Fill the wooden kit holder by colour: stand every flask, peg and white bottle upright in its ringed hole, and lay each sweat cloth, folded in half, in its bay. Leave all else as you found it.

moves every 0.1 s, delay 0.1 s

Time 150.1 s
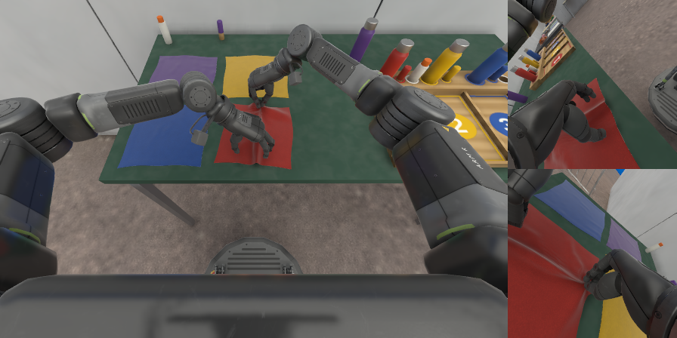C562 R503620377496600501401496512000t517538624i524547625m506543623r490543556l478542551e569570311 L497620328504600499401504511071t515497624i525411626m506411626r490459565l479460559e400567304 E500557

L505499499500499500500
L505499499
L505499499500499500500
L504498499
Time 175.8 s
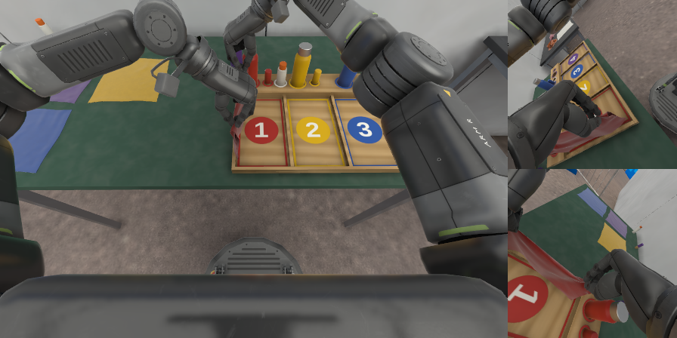C562 R489589378500600500400500502000t517538624i524547625m506543623r490543556l478542551e553551315 L489589329500600500400500502000t515471623i522459622m505461621r490457556l478458551e395551302 E500557

R489502499 L498508499
R491504499500500500500 L503509499
R493506499e489498499 L506509499
R499508500e496500499 L509507499
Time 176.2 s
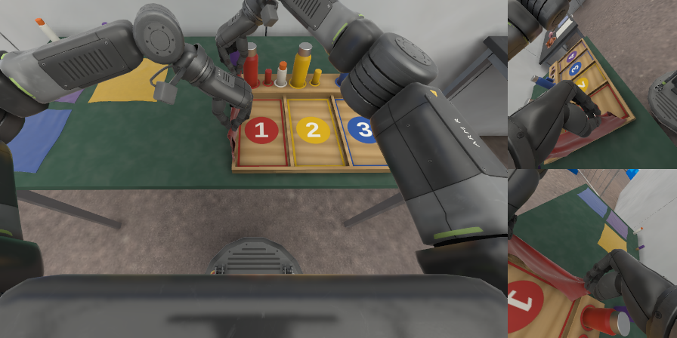C562 R484591378500600500400500501000t517538624i524547625m506543623r490543556l478542551e547551315 L488594329500600500400500501000t515471623i522459622m505461621r490457556l478458551e394553302 E500557

R505508499 L510507499
R509509499 L510507499
R510508499 L509507499e506500504
R510508498 L509507499
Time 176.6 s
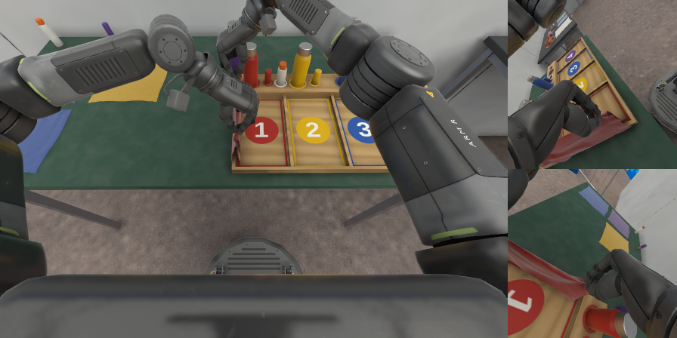C562 R485594378500600500400500501000t517538624i524547625m506543623r490543556l478542551e549552315 L491597329500600500400500501000t515471623i522459622m505461621r490457556l478458551e396554303 E500557

R510508498 L509506499
R511507499 L510506499
R510507499 L510507499
R510507499 L509507499
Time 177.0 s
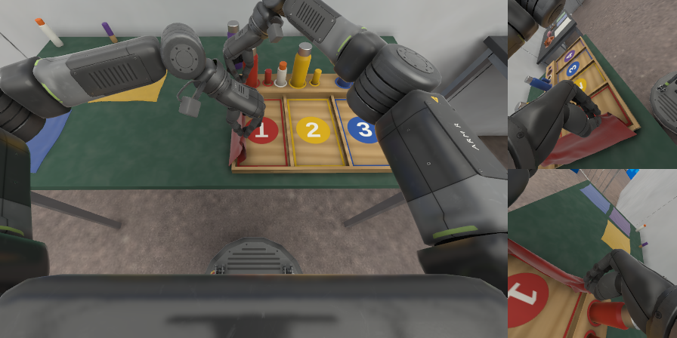C562 R489598378500600500400500501000t517538624i524547625m506543623r490543556l478542551e553555315 L495600329500600500400500501000t515471623i522459622m505461621r490457556l478458551e399555305 E500557

R511507498 L509507499
R510507498 L510506499
R511507499 L510506499
R510507499 L509506499
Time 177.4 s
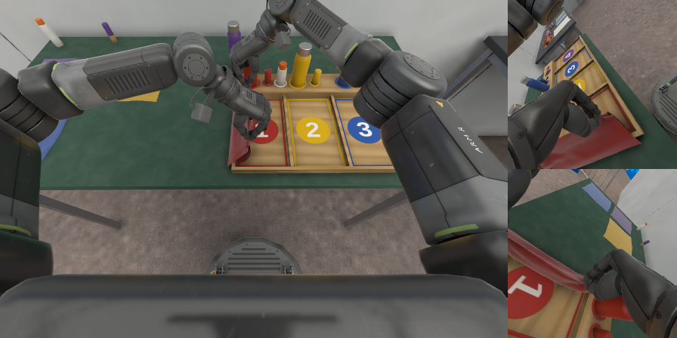C562 R493602378500600500400500501000t517538624i524547625m506543623r490543556l478542551e557558315 L499603329500600500400500501000t515471623i522459622m505461621r490457556l478458551e402556306 E500557

R510507499 L509507499
R510507499 L509507499
R510507499 L509507499
R510507498 L510506498
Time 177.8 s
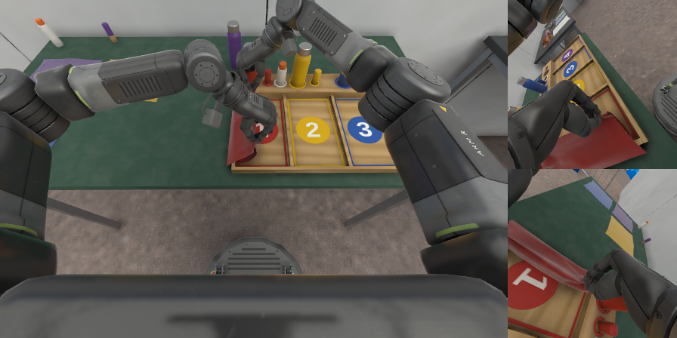C562 R497605378500600500400500501000t517538624i524547625m506543623r490543556l478542551e560560315 L502606329500600500400500501000t515471623i522459622m505461621r490457556l478458551e405558308 E500557

R510507498 L509506499
R510507499 L509507499
R510507499 L509507499
R510507499 L509507499
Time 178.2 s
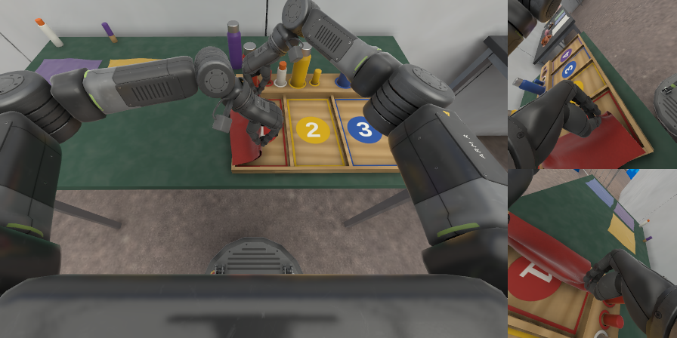C562 R501609378500600500400500501000t517538624i524547625m506543623r490543556l478542551e564563314 L507610329500600500400500501000t515471623i522459622m505461621r490457556l478458551e409560310 E500557

R510507499 L509506499501500499500
R509507498 L509506499
R510507498 L509507499
R510507499e504500499 L509507499e508501504
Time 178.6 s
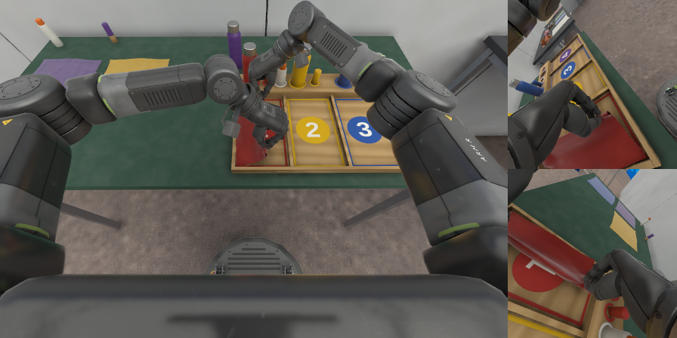C562 R505612378500600500400500501000t517538624i524547625m506543623r490543556l478542551e566564313 L510613329500600500400500501000t515471623i522459622m505461621r490457556l478458551e411562310 E500557

R510507499 L509506498
R510506499 L509505499500500500500
R510507499 L509507499
R510507499 L509507499
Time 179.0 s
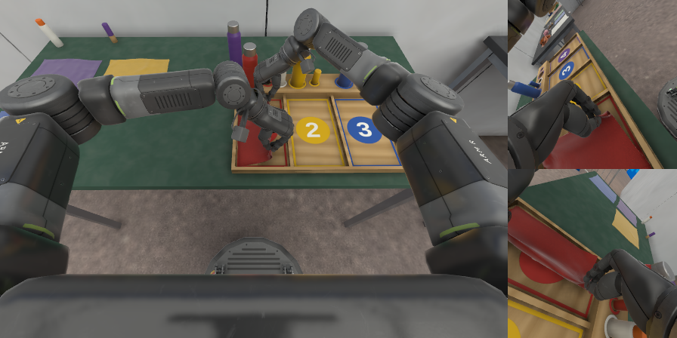C562 R510616378500600500400500501000t517538624i524547625m506543623r490543556l478542551e569566312 L514616329500600500400500501000t515471623i522459622m505461621r490457556l478458551e416563312 E500557

R509506499 L509506499
R508505499 L508505499
R508504499 L506504499
R506503499 L505502499
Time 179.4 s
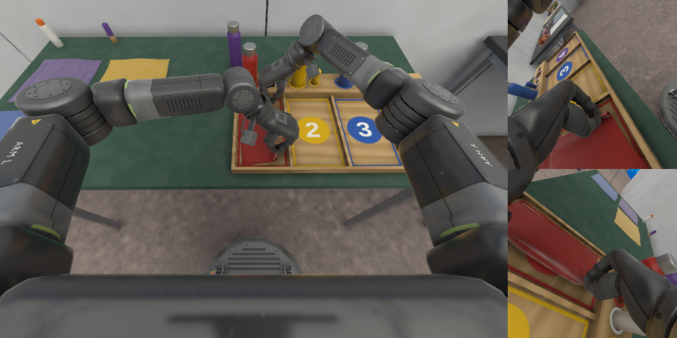C562 R513619378500600500400500501000t517538624i524547625m506543623r490543556l478542551e571567312 L517619329500600500400500501000t515471623i522459622m505461621r490457556l478458551e418565312 E500557

R503502499 L503501499
L501500499
hold
hold
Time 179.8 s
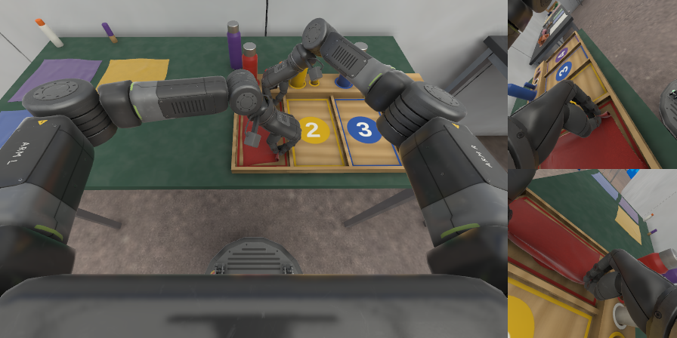C562 R515620378500600500400500501000t517538624i524547625m506543623r490543556l478542551e571568311 L519620329500600500400500501000t515471623i522459622m505461621r490457556l478458551e420565312 E500557

hold
hold
R499498498 L499499499
hold
L499499499
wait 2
Lt502477492i497508496m499505497
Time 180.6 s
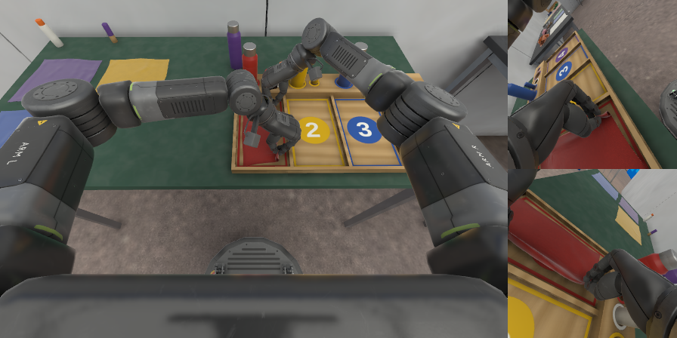C562 R514620378500600500400500501000t517538624i524547625m506543623r490543556l478542551e572568311 L519620329500600500400500501000t515471623i522459622m505461621r490457556l478458551e420565312 E500557

Rt501520492i497493497m499498497r500499502l500499501 Lt502482495i499501499m500498500r500501502l500501501
R500498499t499503498i500509501m500512501r500499504l501499503 Lt500493499i502487502m501483503r500501504l501502505
Rt498491501i501517501m500519502r500496507l501498507 Lt500500501i503477503m501480503r500503507l500501506
Rt498487501i500519501m501522503r500498508l500498505 Lt499504502i502477502m501475504r500502508l501502507
Ri499514500m501516502l500499503 Li500483501r500501505
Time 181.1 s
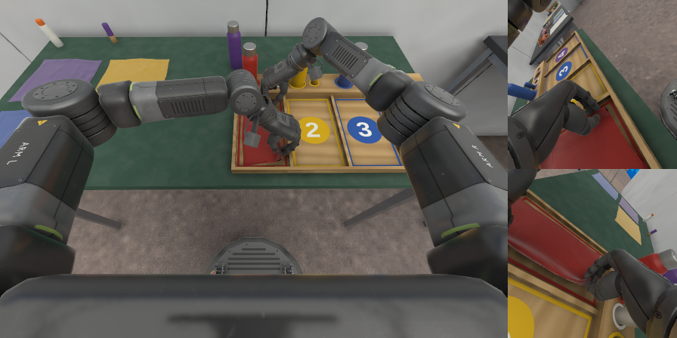C562 R515620378500600500400500501007t516536623i525558626m506557624r490540561l479540555e572568311 L519620329500600500400500501009t515468623i524444625m506445623r490459561l478460556e420565312 E500557

Rt500494501i498506500m501507501l500500502 Lt500503501i500494500m500492501
Rt500499500i499500499m500501500 Lr500500501l500500501
Rr500500501l500500502 Li500501500r500500501
Ri500499500
R500499499l500500501
hold
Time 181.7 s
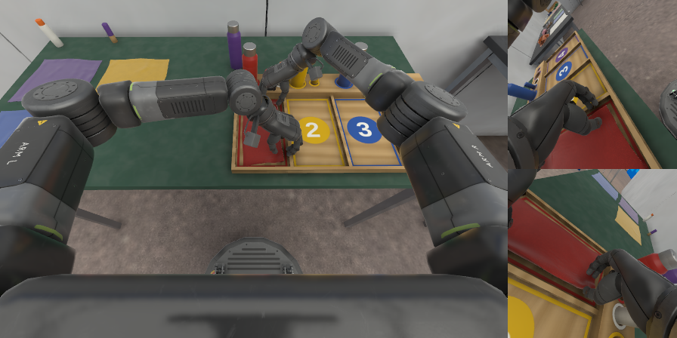C562 R515620378500600500400500501024t515527624i524566626m506567625r490540566l478539559e572568311 L519620329500600500400500501024t515473625i524434625m506433625r490460566l478461560e420565312 E500557

L500498499
R501498499
hold
hold
L501499499
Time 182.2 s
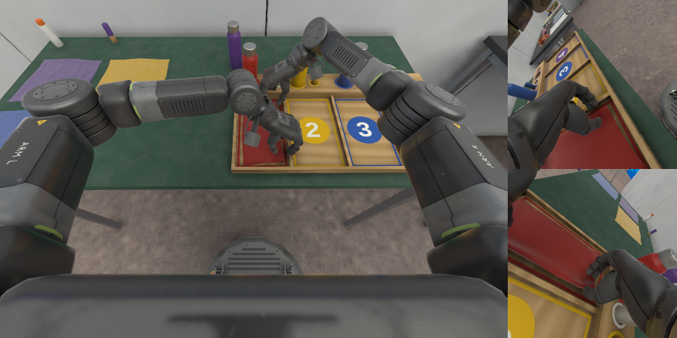C562 R515620378500600500400500501024t515527624i524566626m506567625r490540566l478539559e572568311 L519620329500600500400500501024t515473625i524434625m506433625r490460566l478461560e420565312 E500557

R501498499
hold
R500498498 L499498499
R499498498 L499497499
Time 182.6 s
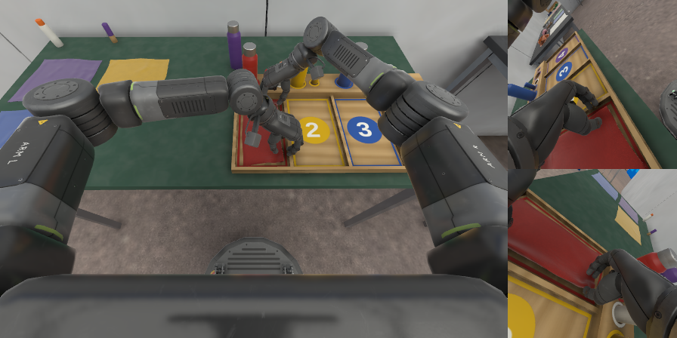C562 R515620378500600500400500501024t515527624i524566626m506567625r490540566l478539559e572567311 L519620329500600500400500501024t515473625i524434625m506433625r490460566l478461560e420565313 E500557

R500495499 L500494499
R501491499 L501490499
R502486499 L501486499
R502483498 L501484499
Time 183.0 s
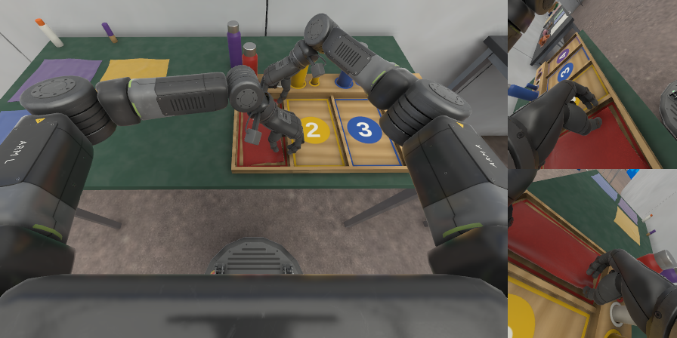C562 R516617378500600500400500501024t515527624i524566626m506567625r490540566l478539559e573566311 L519616329500600500400500501024t515473625i524434625m506433625r490460566l478461560e420564313 E500557

R501481497 L500482499
R500480497 L500480498
R498479497 L499479499
R498478497 L498479499e500487502
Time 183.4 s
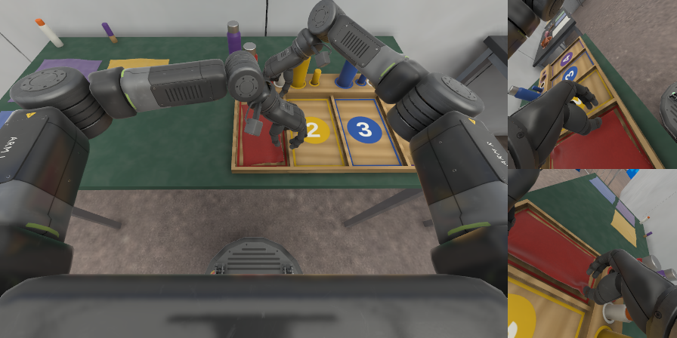C562 R516609377500600500400500501024t515527624i524566626m506567625r490540566l478539559e575563311 L519609329500600500400500501024t515473625i524434625m506433625r490460566l478461560e420560313 E500557

R498478496 L498479499e501486502
R498480496 L499480499
R498480496 L499481499
R498482496e500489501 L499482499
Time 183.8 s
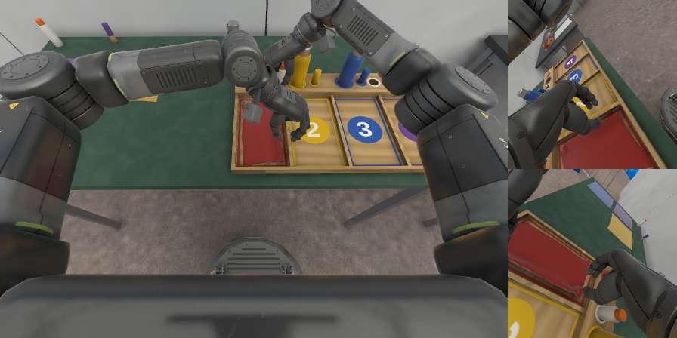C562 R515601376500600500400500501024t515527624i524566626m506567625r490540566l478539559e576560311 L519601329500600500400500501024t515473625i524434625m506433625r490460566l478461560e419555314 E500557

R498485497 L499485499
R499488498 L499488499
R499492498 L499492499
R499495498 L500494499
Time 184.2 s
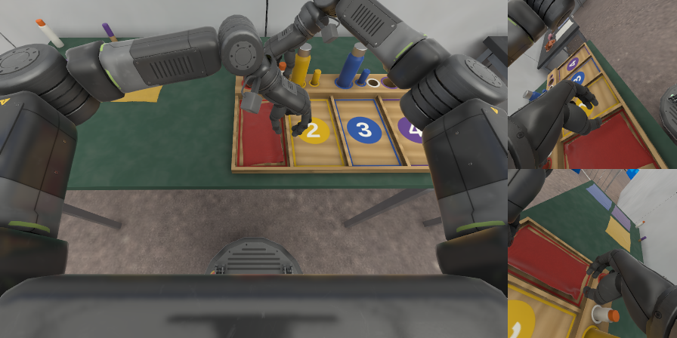C562 R515596375500600500400500501024t515527624i524566626m506567625r490540566l478539559e576557312 L519596329500600500400500501024t515473625i524434625m506433625r490460566l478461560e419553314 E500557

R499497498 L500497499
hold
hold
B500501500
B500505500
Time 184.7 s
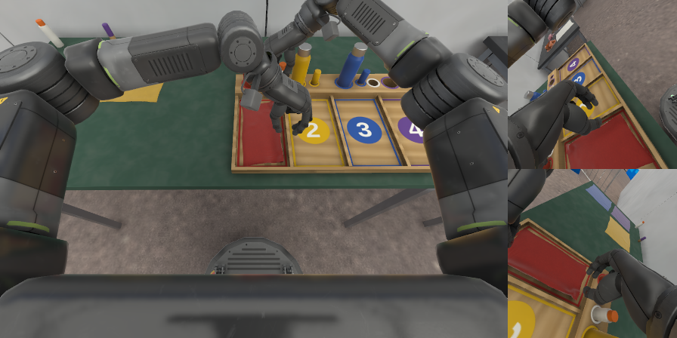C562 R514595375500600500400500501024t515527624i524566626m506567625r490540566l478539559e576556312 L519595329500600500400500501024t515473625i524434625m506433625r490460566l478461560e419552314 E500557

B500511500
B499518500
B499524500
B499530500
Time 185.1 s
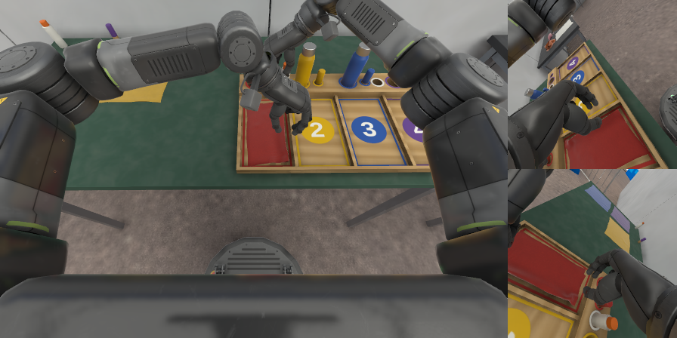C562 R514595375500600500400500501024t515527624i524566626m506567625r490540566l478539559e576556312 L518596329500600500400500501024t515473625i524434625m506433625r490460566l478461560e419552314 E500557

B499535500
B499539500
B498544499
B498550499
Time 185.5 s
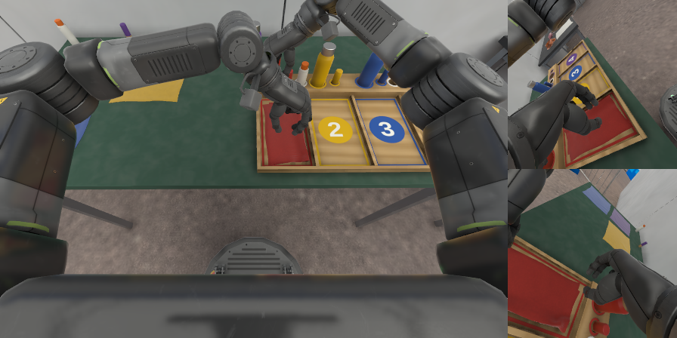C562 R514595375500600500400500501024t515527624i524566626m506567625r490540566l478539559e578556312 L518595329500600500400500501024t515473625i524434625m506433625r490460566l478461560e421552314 E500557

B498555500
B498557500
B498561500
B498565500
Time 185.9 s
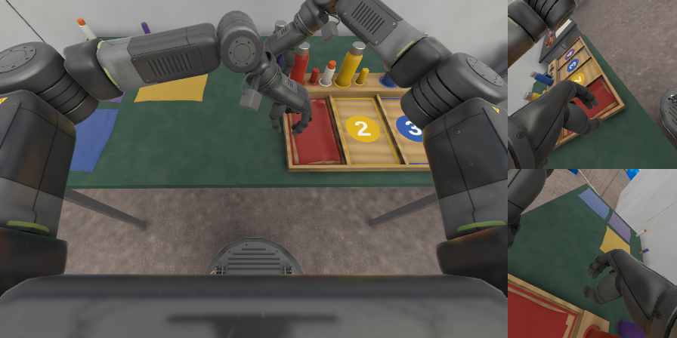C562 R514595375500600500400500501024t515527624i524566626m506567625r490540566l478539559e576556312 L518595329500600500400500501024t515473625i524434625m506433625r490460566l478461560e419552314 E500557

B498567500
B498569499
B498571499
B497571500
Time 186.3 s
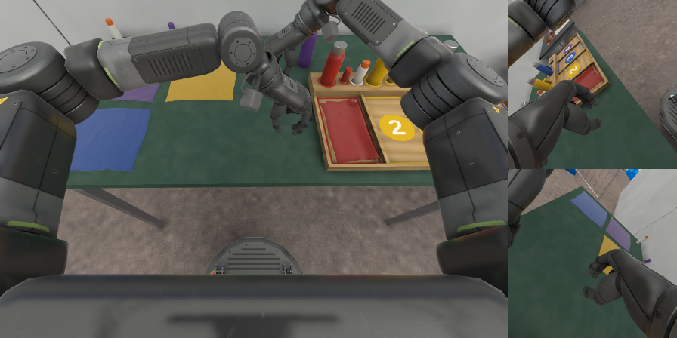C562 R514595375500600500400500501024t515527624i524566626m506567625r490540566l478539559e580556312 L519595329500600500400500501024t515473625i524434625m506433625r490460566l478461560e423552314 E500557

B497573500
B498572500
B498573499
R499499500 B497570500
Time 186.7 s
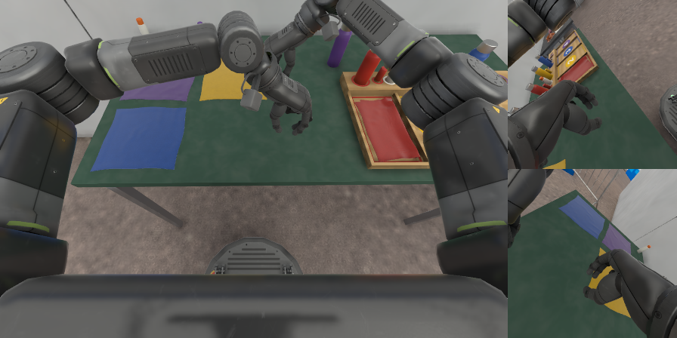C562 R514595375500600500400500501024t515527624i524566626m506567625r490540566l478539559e580556312 L519595329500600500400500501024t515473625i524434625m506433625r490460566l478461560e423552314 E500557

B497570500
B498567500
B498566499
B498563499
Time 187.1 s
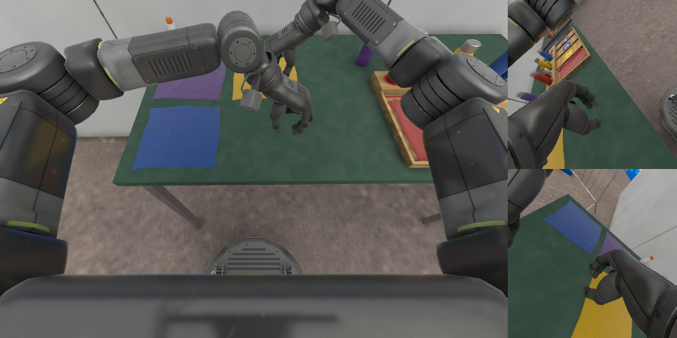C562 R514595375500600500400500501024t515527624i524566626m506567625r490540566l478539559e580556312 L519595329500600500400500501024t515473625i524434625m506433625r490460566l478461560e423552314 E500557

B498559500
B498555500
B498551500
B498547500
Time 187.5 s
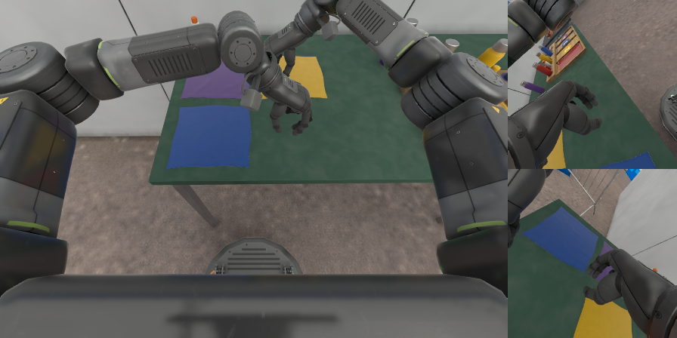C562 R515595375500600500400500501024t515527624i524566626m506567625r490540566l478539559e579556312 L519595329500600500400500501024t515473625i524434625m506433625r490460566l478461560e422552314 E500557

B499542500
B499537499
B499531499
B499526500
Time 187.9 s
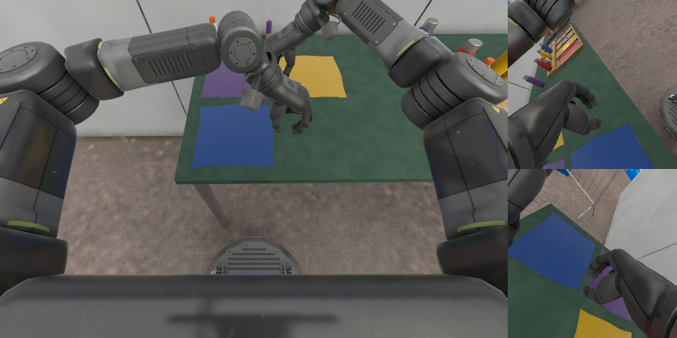C562 R515595375500600500400500501024t515527624i524566626m506567625r490540566l478539559e577556312 L519595329500600500400500501024t515473625i524434625m506433625r490460566l478461560e420552314 E500557

B499520500
B500514500
B500508500
hold
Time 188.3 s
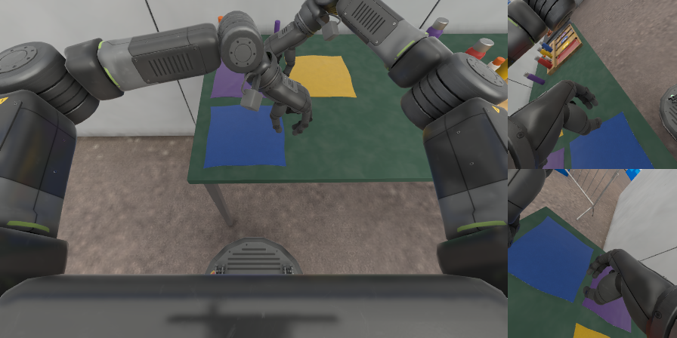C562 R515595375500600500400500501024t515527624i524566626m506567625r490540566l478539559e577556312 L519595329500600500400500501024t515473625i524434625m506433625r490460566l478461560e420552314 E500557

hold
hold
hold
hold
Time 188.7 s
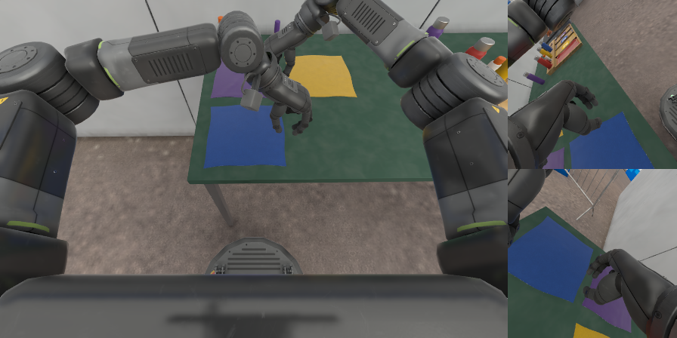C562 R514595375500600500400500501024t515527624i524566626m506567625r490540566l478539559e576556312 L519595329500600500400500501024t515473625i524434625m506433625r490460566l478461560e419552314 E500557

R498500499t500498500i500502500m500501500 L497500499t500501500i500499500m500499500
R496501499t500493500i500507500m500507500 L496501499t500507500i500493500m500493500
R493504499t500487500i500513500m500512500 L493504499t500513500i500487500m500488500
R491506500t500483500i500516500m500516500 L489506498t500517500i500483500m500484500
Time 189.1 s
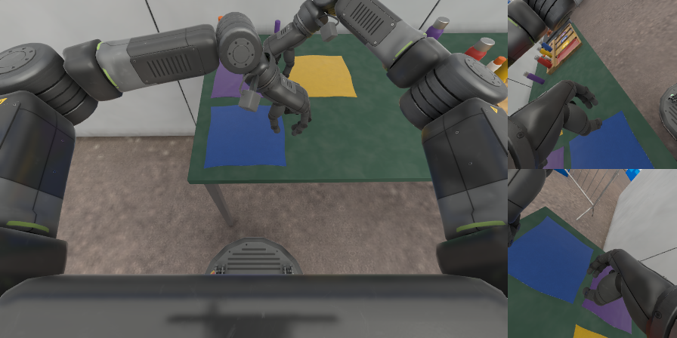C562 R513596375500600500400500501032t515524624i524570626m506571625r490540566l478539559e576556312 L518596329500600500400500501031t515476625i524430625m506430625r490460566l478461560e418552314 E500557

R487510501t500482500i500518500m500518500 L485509498t500518500i500482500m500483500
R484512501t500483500i500516500m500516500 L482511499t500517500i500484500m500484500
R483513500500499500500 L480512499500499499500m500489500
R483512500 L480512499
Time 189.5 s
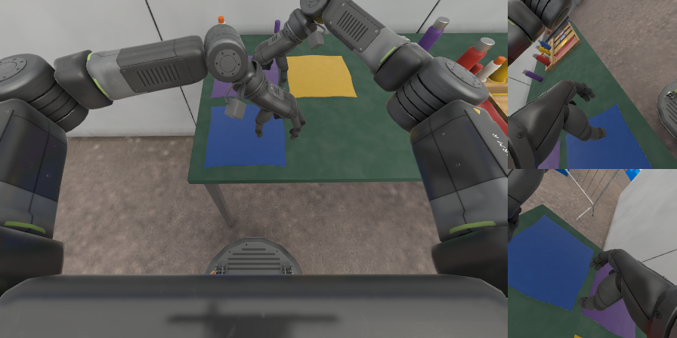C562 R508601376500600500400500501074t515503625i524592626m506591626r490540566l478539559e572558313 L511600329500600500400500501073t515497625i524408626m506409625r490460566l478461560e413555312 E500557

R483512500 L481512499
R484512500 L482512499
R484512501500500501500 L481513498
R484512501 L481512498
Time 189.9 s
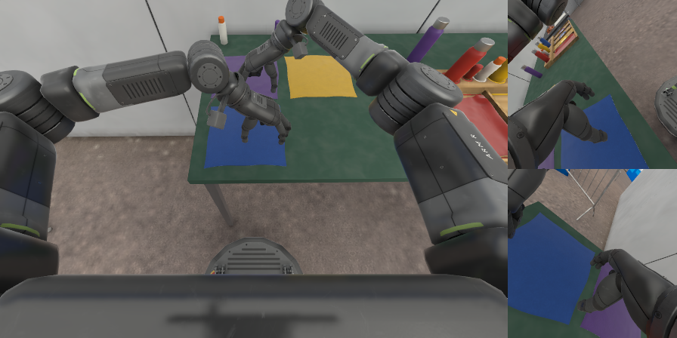C562 R501606377500600500400500500080t515499624i524594626m506594625r490540566l478539559e565561314 L503606329501600500400501500080t515501625i524406626m506406625r490460566l478461560e406559308 E500557

R484514500501499501500 L482513499500499500500e485504491
R486515500 L483514499
R489516500 L485516499
R490517500500500500500 L488518499
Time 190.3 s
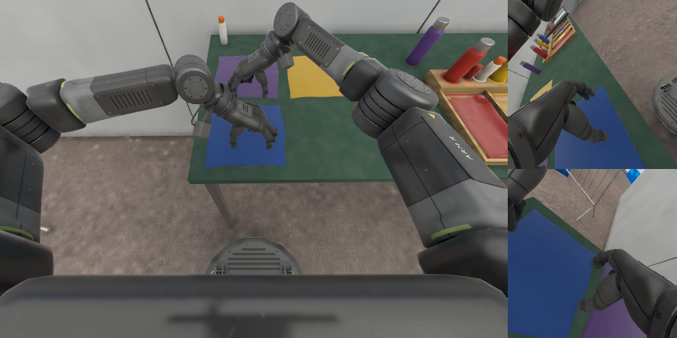C562 R495613378499600500400499499080t515499624i524594626m506594625r490540566l478539559e558564314 L496612329501600500400501500080t515501625i524406626m506406625r490460566l478461560e399561304 E500557

R493518500 L491519499
R495519499 L493520499
R498516499 L496517499
R500512499 L499514499500500500500
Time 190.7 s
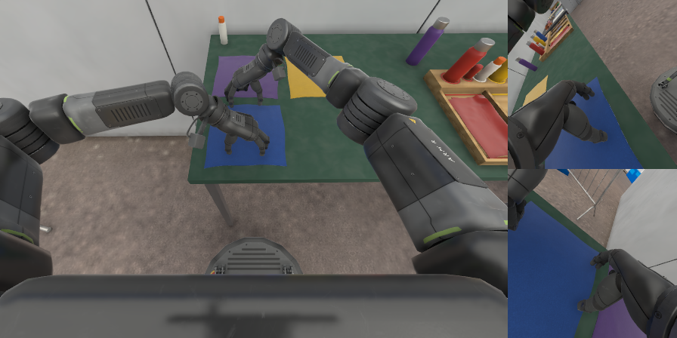C562 R492621378499600500400499500080t515499624i524594626m506594625r490540566l478539559e553567314 L492621329501600500400501500080t515501625i524406626m506406625r490460566l478461560e396566301 E500557

R500508499 L501509499
R500505499 L501505499
hold
L500500499
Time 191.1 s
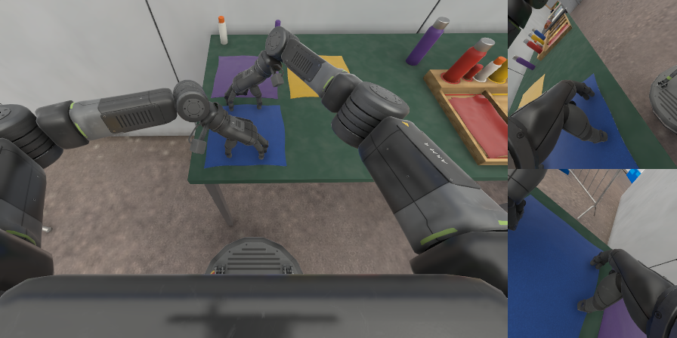C562 R491625378499600500400499500080t515499624i524594626m506594625r490540566l478539559e550569313 L492625329502600500400502500080t515501625i524406626m506406625r490460566l478461560e396568301 E500557

hold
L501499499
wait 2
R502498499
L502499500
R502499498
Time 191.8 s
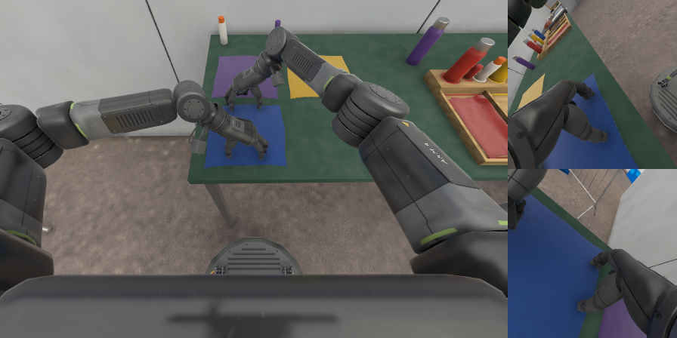C562 R492625378499600500400499500080t515499624i524594626m506594625r490540566l478539559e550569313 L492625329502600500400502500080t515501625i524406626m506406625r490460566l478461560e396568301 E500557

hold
hold
hold
R500500499 L501500499
R500501499 L501501499
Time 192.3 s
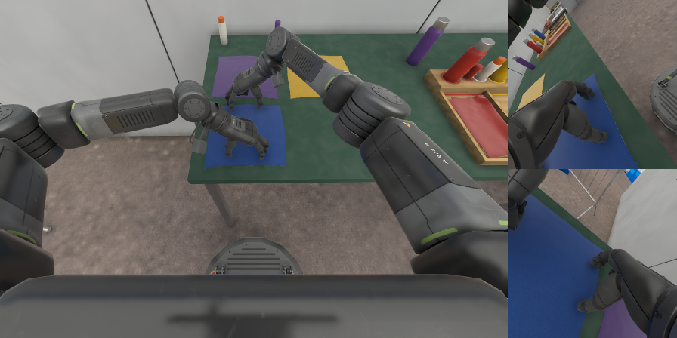C562 R492625378499600500400499500080t515499624i524594626m506594625r490540566l478539559e551569313 L492625329502600500400502500080t515501625i524406626m506406625r490460566l478461560e396568301 E500557

R501502499 L501502499
R501502499 L500503499
R501502498 L500503499
R501502498 L500502499
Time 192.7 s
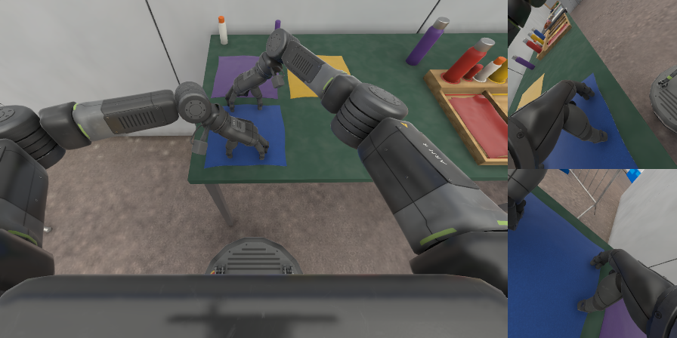C562 R492626378499600500400499500080t515499624i524594626m506594625r490540566l478539559e550570313 L492626329502600500400502500080t515501625i524406626m506406625r490460566l478461560e397569301 E500557

Rm500501500 L501501499
Rt501501500 Lt500500499
hold
hold
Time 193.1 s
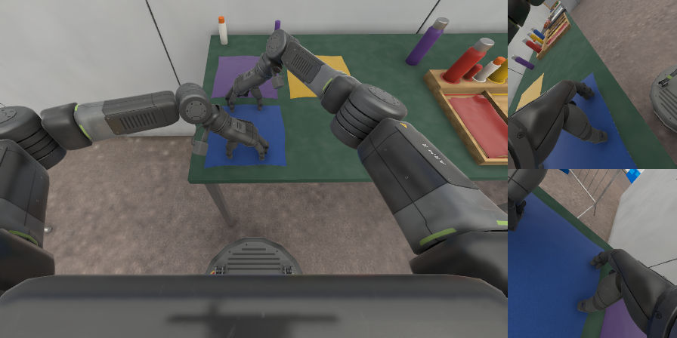C562 R492626379499600500400499500080t514499624i524594626m506594625r490540566l478539559e550570313 L492626329501600500400501500080t515501625i524406626m506406625r490460566l478461560e397569301 E500557

Rt501503500i500499500m500497500 Lt500496500i500502500m500503500
Rt500509500i500493500m500491500 Lt500491500i500508500m500509500
Rt500513500i500489500m500488500 L500501499t500485501i500511500m500512500
R501502498t500513500i500489499m500488500 Lt500485501i500511500m500512500
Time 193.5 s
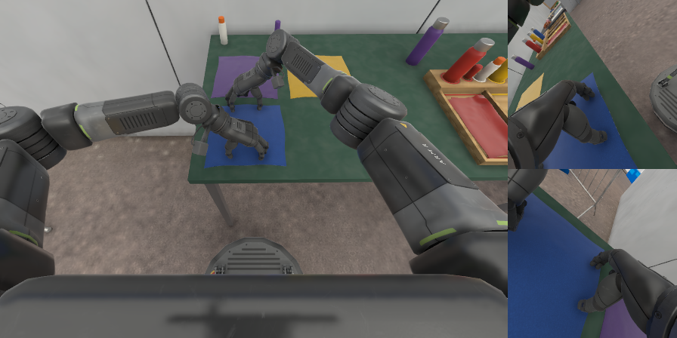C562 R492626379499600500400499500075t515501624i524590626m506592625r490540566l478539559e550570313 L492626329501600500400501500073t515499624i524410626m506410625r490460566l478461560e397569301 E500557

Rt500513500i500490499m500488500 Lt500495501i500511500m500511500
Rt501506500i500499500m500498500 L502502499500500499500t500491500i500502500m500501500
Rt502519499i500494500m500492499r500500498l501500499 L502502499t501478498i499507499m500506498r500499498l501499498
Rt503531495i499488499m500486497r500500497l501500497 Lt502465495i499512498m500510497r500500497
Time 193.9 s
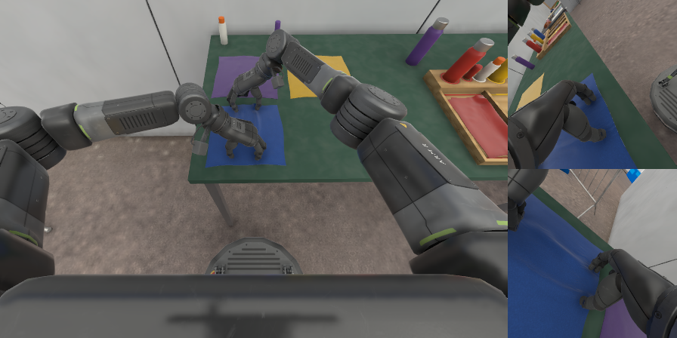C562 R492626379499600500400499500059t514508624i524581625m506583625r490540566l478539559e550570314 L492626329502600500400502499061t515496624i524419626m506420625r490460566l478461559e397569301 E500557

R500502499500500501500t503535494i499485498m500483497 Lt503463494i499514498m500513497l501500497
Rt503532492i499486497m500485496r500500497 Lt503468492i499514497m499513497r500500497l501500498
Rt501514496i499489498m500490498r500500497l501500498 Lt501487497i500511499m500510499r500500497l500500498
Rt499499502i500493500m500496501l501501498 Lt499502502i500507500m500505501l500500498
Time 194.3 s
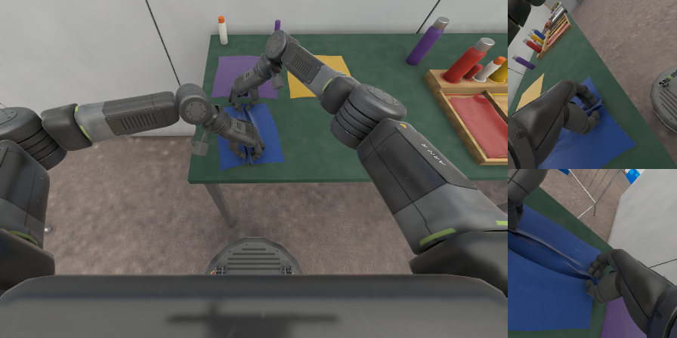C562 R491627378498600500400498500009t517542618i523567623m506565621r490540563l479539556e550570313 L492627329502600500400502499008t517457618i523433623m506435621r490460562l479460556e397569301 E500557

Rt499493504i500497501r500500497l500500498 Lt499509504m500501502r500500497l500500498
Rt499492504m500501503r500500497l500500498 Lt499509504m500500502l500499498
Rm500500502l500500498 Lt499506503i500502501r500499497l500499498
Rt499495502i501499501r500501498 Lt499513503i501495501m500493502r500500505l500501504
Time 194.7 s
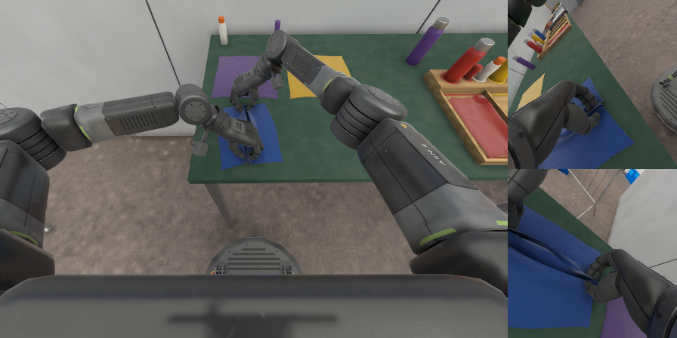C562 R491626378498600500400498500012t516536622i523563624m506563624r490540559l479540554e550570313 L492627329503600500400503499013t516464622i523436624m506437623r490460559l479460554e397570301 E500557

Rr499502500l500501500 Lt499518502i501487501m500487501l500501504
Rt499496501l500501501 Lt499522501i501483500m500487501
Rt499497501r500501502l500500502 Lt499522501i501485500r500500503l500500502
Rt499497501r500500503l500499503 Lt500520501i501490500
